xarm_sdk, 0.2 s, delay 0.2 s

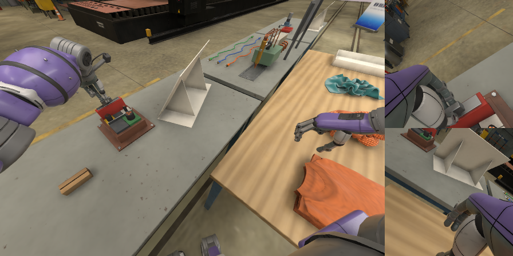R 241 -460 142, 0 0 -100, 91 42 0, 47, tips 15 16 124, 24 78 126, 6 78 125, -10 40 66. L 708 189 137, -12 -11 -99, -84 -52 16, 7, tips 16 -35 124, 23 -57 125, 6 -57 125, -11 -43 56. Base. Head -19 50. Camera 147 -25 491, 61 -21 -77, -33 -95 0
right.set_servo_cartesian([241.5, -460.1, 142.3, 180.0, 0.0, 114.9])
right.set_gripper_position(413)
right.move_thumb(15.2, 16.0, 124.4)
right.move_index(23.6, 77.6, 125.8)
right.move_middle(6.4, 77.7, 125.5)
right.move_ring(-10.0, 40.5, 66.2)
left.set_servo_cartesian([708.4, 188.8, 136.8, 170.7, -1.9, -58.2])
left.set_gripper_position(60)
left.move_thumb(15.5, -35.3, 124.0)
left.move_index(23.3, -56.8, 125.3)
left.move_middle(5.9, -57.3, 124.8)
left.move_ring(-10.7, -43.1, 56.1)
base.move(0.0, 0.0, 0.0)
head.move(-19.0, 50.0)

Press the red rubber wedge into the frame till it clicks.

right.set_servo_cartesian([241.0, -460.2, 142.3, 180.0, 0.0, 114.9])
right.move_thumb(14.9, 15.4, 124.4)
right.move_index(24.1, 78.4, 125.8)
right.move_middle(6.4, 77.5, 125.5)
right.move_ring(-10.0, 40.5, 65.9)
left.set_servo_cartesian([704.5, 181.1, 125.1, 177.1, -0.6, -58.4])
left.set_gripper_position(0)
left.move_thumb(18.1, -55.3, 116.2)
left.move_index(21.6, -47.0, 121.3)
left.move_middle(5.7, -48.4, 120.7)
left.move_ring(-10.2, -42.7, 56.1)
base.move(0.0, 0.1, 0.0)
head.move(-18.8, 49.8)
